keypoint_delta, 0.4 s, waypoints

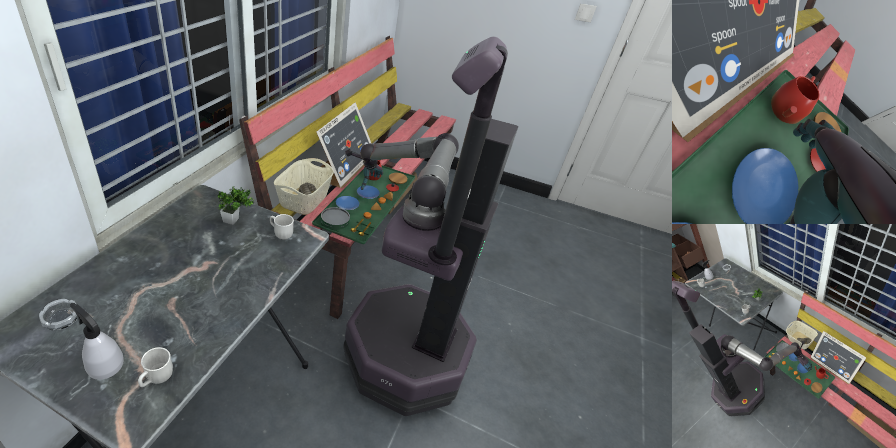R 231 1202 1860, -4 100 -9, 39 10 92, 96, tips 15 -32 110, 21 126 110, 4 128 110, -13 126 109, -29 121 88. Base. Camera 1771, 4 62 79, 100 -7 0

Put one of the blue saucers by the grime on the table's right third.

R499552497501500504497500496t500502501i500498501m500498502r500499501l500500501 B500500500
